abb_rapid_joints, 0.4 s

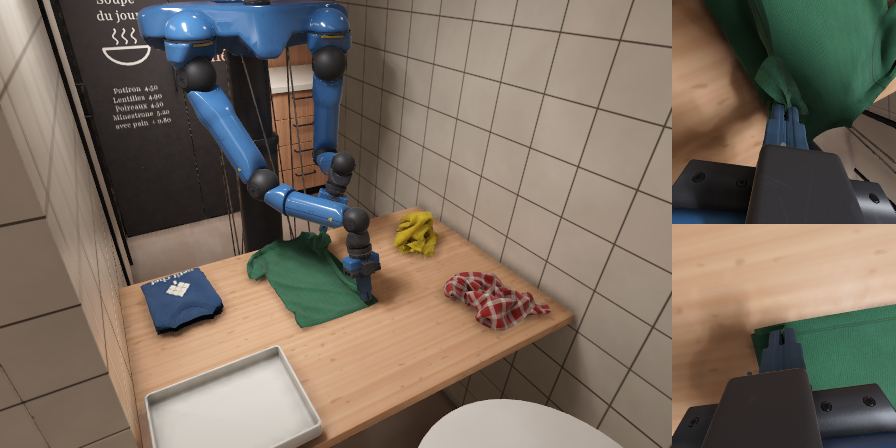R joints -31 31 61 -10 -77 32, 606 60 29, 31 0 -95, 0 -100 0, 3. L joints -16 -18 132 20 -103 -8, 313 74 92, 6 -36 -93, -51 -82 28, 3. Torso joints 697. Base. Camera 1377 -459 829, -75 41 -52, 47 88 1
T_ROB_R: MoveAbsJ [-31.1,30.6,61.4,-9.5,-76.8,32.0], vmax, fine, tool0;
T_ROB_R: g_MoveTo 3.3;
T_ROB_L: MoveAbsJ [-15.8,-18.3,132.2,19.6,-103.5,-7.8], vmax, fine, tool0;
T_ROB_L: g_MoveTo 2.6;
Set_torso [697.5];
Set_base [0.0,0.0,0.0];

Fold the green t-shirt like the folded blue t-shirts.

T_ROB_R: MoveAbsJ [-31.1,30.5,61.5,-9.5,-76.8,32.1], vmax, fine, tool0;
T_ROB_R: g_MoveTo 0.0;
T_ROB_L: MoveAbsJ [-15.3,-18.2,132.2,19.0,-104.1,-8.3], vmax, fine, tool0;
T_ROB_L: g_MoveTo 0.1;
